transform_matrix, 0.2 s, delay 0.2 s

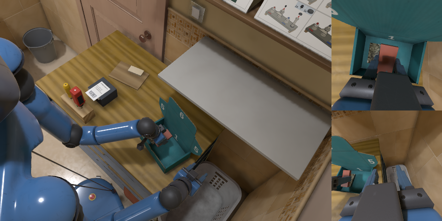R 550 -207 235, 78 25 -57, 31 -95 0, 52. L 526 43 114, 40 4 -91, 8 -100 0, 44. Base. Camera 212 -401 1241, 31 43 -85, 87 -49 7
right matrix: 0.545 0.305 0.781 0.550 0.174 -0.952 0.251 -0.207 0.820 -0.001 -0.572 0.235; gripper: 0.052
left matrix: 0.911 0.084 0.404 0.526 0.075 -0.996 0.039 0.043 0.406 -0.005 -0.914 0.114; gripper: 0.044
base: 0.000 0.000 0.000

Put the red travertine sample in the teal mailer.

right matrix: 0.545 0.306 0.781 0.550 0.174 -0.952 0.251 -0.206 0.820 -0.001 -0.572 0.235
left matrix: 0.959 0.077 0.271 0.533 0.076 -0.997 0.015 0.033 0.271 0.007 -0.962 0.067; gripper: 0.035
